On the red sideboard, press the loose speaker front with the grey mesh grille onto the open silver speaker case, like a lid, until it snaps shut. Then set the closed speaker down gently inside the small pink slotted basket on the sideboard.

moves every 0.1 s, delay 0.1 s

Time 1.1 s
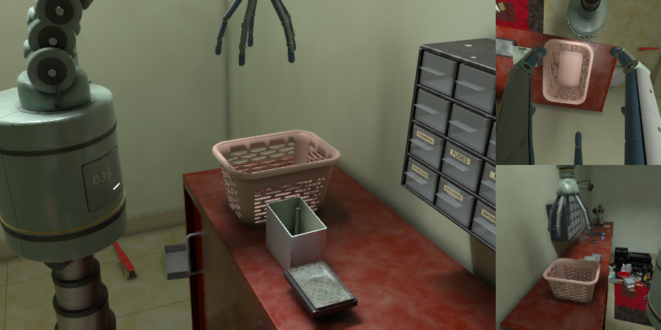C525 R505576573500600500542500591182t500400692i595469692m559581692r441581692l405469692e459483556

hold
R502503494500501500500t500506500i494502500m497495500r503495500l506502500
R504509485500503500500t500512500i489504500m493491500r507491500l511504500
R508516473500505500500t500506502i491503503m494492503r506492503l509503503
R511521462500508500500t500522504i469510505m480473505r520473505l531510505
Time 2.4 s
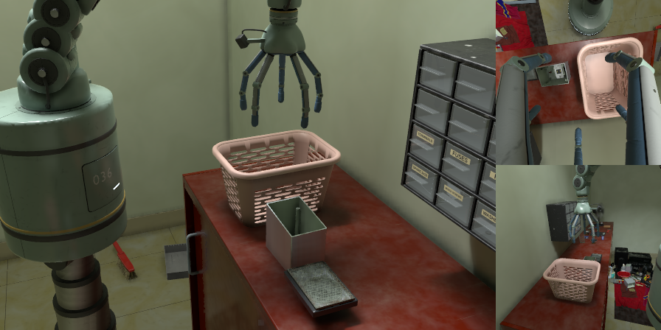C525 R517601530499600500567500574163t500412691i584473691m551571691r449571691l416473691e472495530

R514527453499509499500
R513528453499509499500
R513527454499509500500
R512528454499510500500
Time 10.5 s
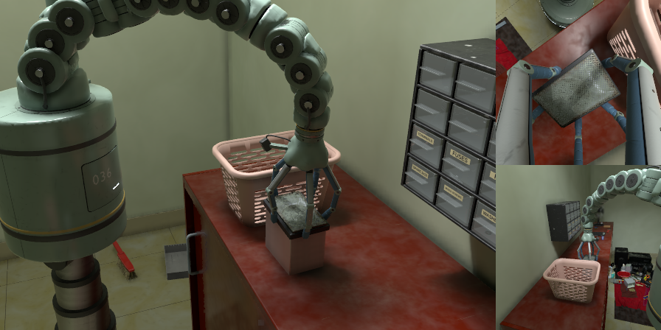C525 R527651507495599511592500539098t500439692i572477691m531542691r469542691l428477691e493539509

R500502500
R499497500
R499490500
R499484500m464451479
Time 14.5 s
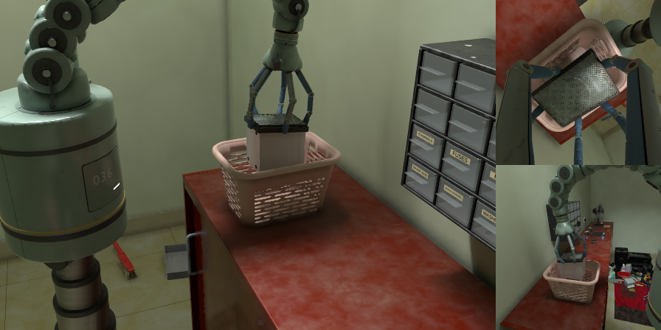C525 R515621566489599494464501593097t500438692i572477691m530541691r470541691l428477691e483514558

R499538499i426519484m466450479r533449479l574520484
R499535500i426519484m466450479r533449479l574520484
R500531500i426519484m466450479r533449479l574520484
R500525500i426519484m467450479r533449479l574520484
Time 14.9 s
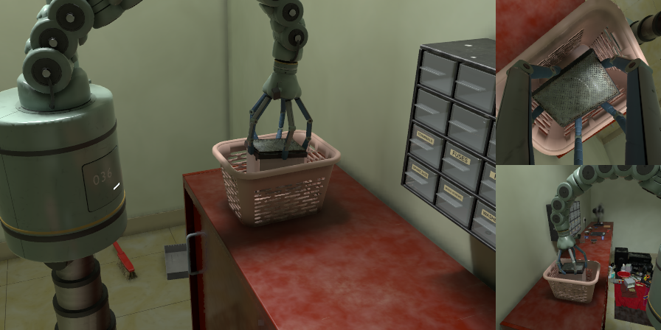C525 R515638566488599494464501593097t500438692i572477691m530541691r470541691l428477691e487525559

R499520500i426519484m467450479r533449479l575520484
R500513500i426519484m467450480r533449479l575520484
R501509500i426519484m467450480r533449479l575520484
R501507500i426519484m467450480r533449479l575520484
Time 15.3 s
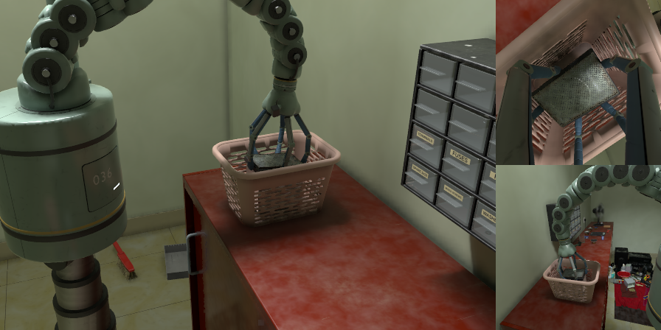C525 R515647566488599495464501593097t500438692i572477691m530541691r470541691l428477691e489532560

R500506500i426519484m467451480r533449479l575520484
R500504500i426519484m467451480r533449479l575520484
Ri426519484m467451480r532449479l575520484
Ri425519484m467451480r532449479l575520484
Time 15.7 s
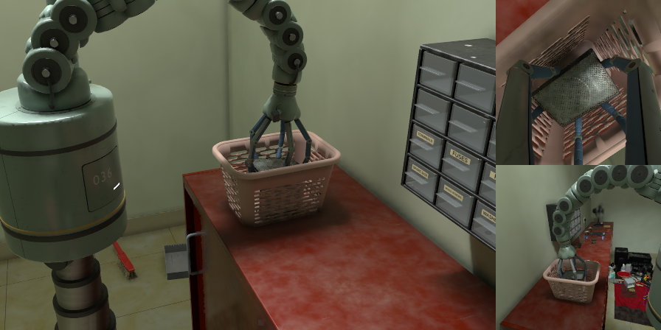C525 R516650566489599495464501593097t500438692i572477691m530541691r470541691l428477691e490534560

Ri425519484m467451480r532449479l575520484
Rt500513499i467508500m488482496r512481496l534508500
Rt500480498i510497500m511516500r491512500l489497500
Rt500476497i511496499m514520499r488516499l488496499
Rt500475496i513496499m514520499r486519499l487496499
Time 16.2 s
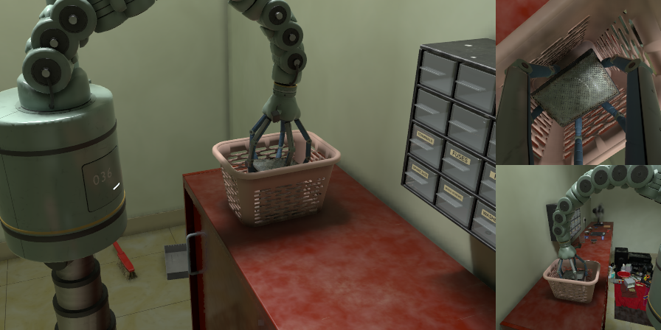C525 R516650566489599495464501593113t500428691i575476692m535548691r467546691l425476692e490534560

R500501500t500498500i506498499m502503500r497504500
Rt500511503i499500501m495493501r505493501l500500501
Rt500513503i496501501m493491501r507490501l503501501
Rt500508501i496501500
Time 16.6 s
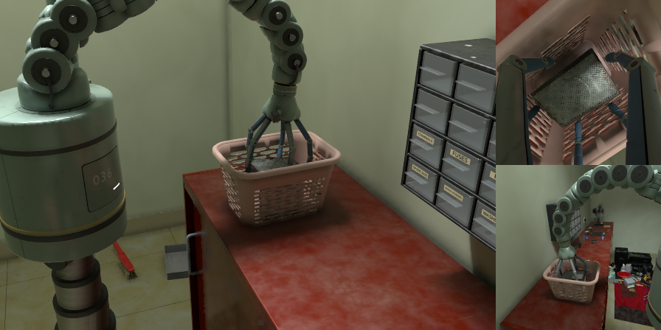C525 R516650566489599495464501593128t500423691i583473691m540555691r462553691l416473691e490534560

Rm498497500
Ri499500500
Rl501500500
hold
hold
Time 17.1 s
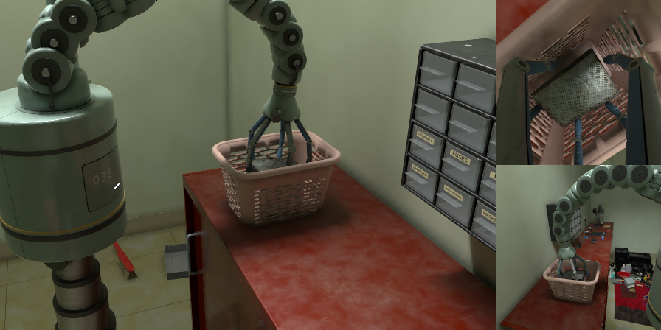C525 R516650566489599495464501593118t500428691i580474691m537551691r464549691l418473692e490534560

R501488501
R501476501
R500466501
R499461500
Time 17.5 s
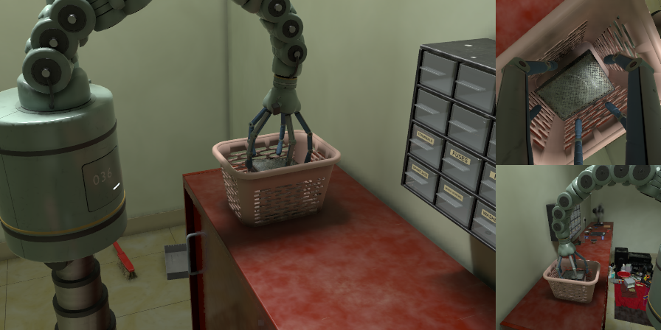C525 R516644566489599495464501593118t500428691i580474691m537551691r464549691l418473692e489531560

R497461499
R497466499
R499479500
hold
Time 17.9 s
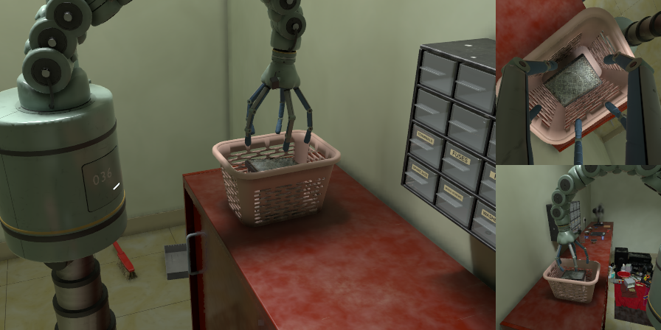C525 R515628566490599495464501593118t500428691i580474691m537551691r464549691l418473692e484518559

R500500500
hold
R498499499t500496500i493502500m508511500r491512500l509503500
R487492497t500490500i498501500m511515500r488517500l504501500
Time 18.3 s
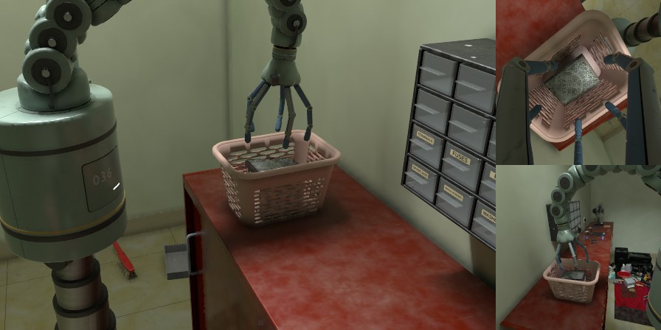C525 R515628566489599495464501593119t500428691i580474691m537551691r464550692l418474692e484517559

R474484494t500486500i505498500m512517500r487518500l496499500
R465477491t500484500i513496500m511515500r489515500l488496500e473468492
R463476490t500484500i515495500m510514500r490514500l485495500
R469479493t500491501i512496500m507510500r493510500l488496500
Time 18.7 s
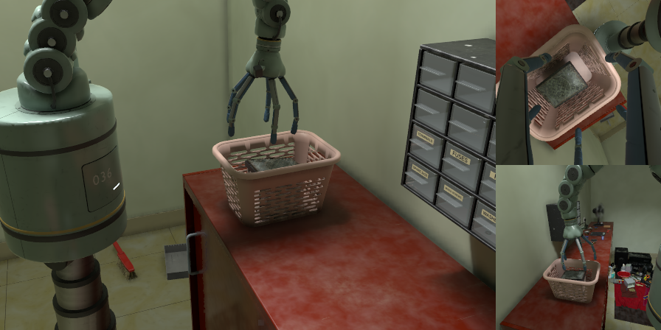C525 R503621563490599495464501593170t500409692i587472691m554574692r447574692l414472692e477508557

R478485494t500494500i506498500l494498500
R489493497
hold
hold
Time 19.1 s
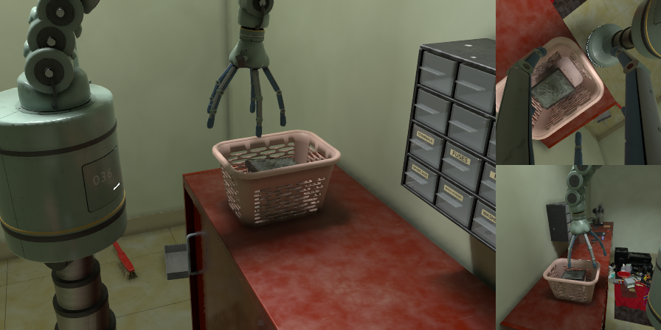C525 R495615561489599495464501593182t500400692i596469691m559581692r441581692l404469692e468500555

hold
hold
hold
hold
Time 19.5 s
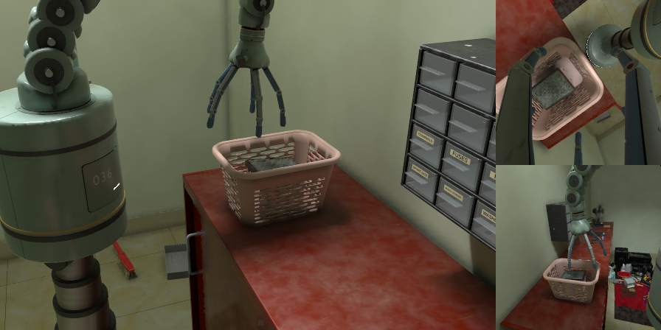C525 R495616561489599495464501593182t500400692i596469691m559581692r441581692l404469692e468500555

hold
hold
hold
hold
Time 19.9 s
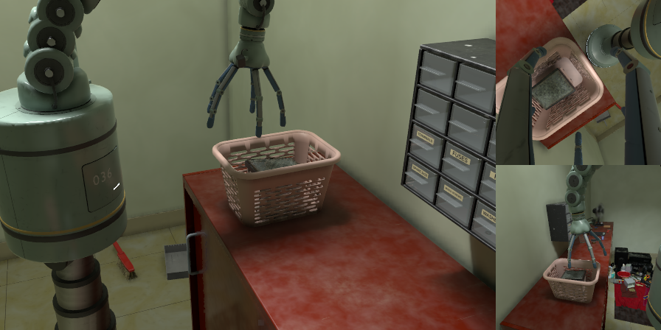C525 R495616561489599495464501593182t500400692i596469691m559581692r441581692l404469692e468500555

hold
hold
hold
hold
